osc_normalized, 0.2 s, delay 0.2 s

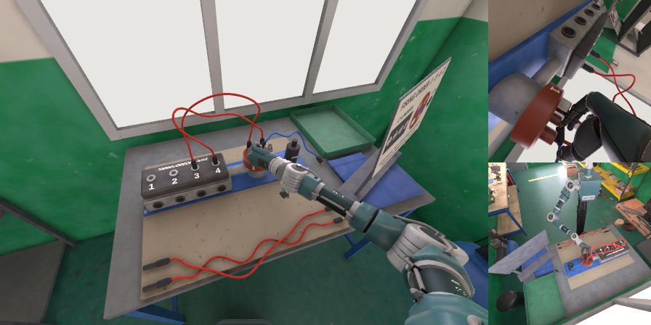R 680 -60 165, 98 -4 -18, 3 100 -4, 32, tips 9 1 124, 22 49 124, 6 48 124, -9 41 60, -21 40 54. Base. Camera 131 -4 682, 67 0 -74, -1 -100 0

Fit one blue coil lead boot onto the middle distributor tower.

[0.001, 0.000, -0.001, -0.003, 0.004, 0.089, 0.32, 0.000, 0.000, 0.000, 0.000, 0.000, 0.000, 0.000, 0.000, 0.000, 0.000, 0.000, 0.000, 0.000, 0.000, 0.000, 0.000, 0.000, 0.000]
